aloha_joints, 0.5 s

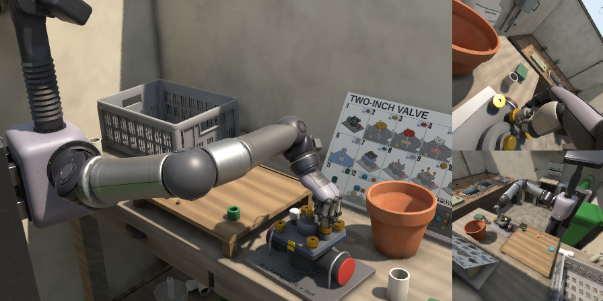R joints 136 64 41 95 73 93 -75, 489 -414 149, 0 1 -100, 14 -99 -1, 5, tips 12 26 104, 14 51 105, 6 38 52, -8 36 47. Torso joints 773. Base. Camera -179 -1133 768, 46 78 -42, 85 -53 -4
[2.377, 1.116, 0.724, 1.655, 1.268, 1.618, -1.307, 0.07, 0.012, 0.026, 0.104, 0.014, 0.051, 0.105, 0.006, 0.038, 0.052, -0.008, 0.036, 0.047, 0.773, 0.000, 0.000, 0.000]

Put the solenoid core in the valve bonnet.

[2.276, 0.931, 0.708, 1.432, 1.480, 1.758, -0.955, 0.10, 0.011, 0.024, 0.104, 0.014, 0.053, 0.105, 0.006, 0.038, 0.052, -0.008, 0.035, 0.047, 0.774, 0.000, 0.000, 0.000]
